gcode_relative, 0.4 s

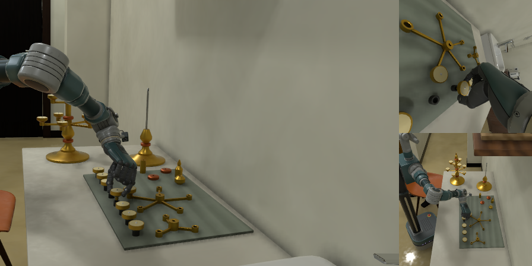R 263 -548 55, -37 -5 -93, 13 -99 0, 21, tips 15 21 124, 16 70 125, 6 44 67, -10 40 60, -21 39 54. Base. Camera -601 -1403 495, 81 55 -20, 57 -82 7

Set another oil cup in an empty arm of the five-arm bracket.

G91 G1 X6.9 Y-41.7 Z24.0 A0.0 B0.0 C0.0 S6.1
M100 (middle) 0.0 0.5 -2.4
M100 (ring) 0.1 1.1 -2.2
M100 (little) -0.4 1.4 -2.4
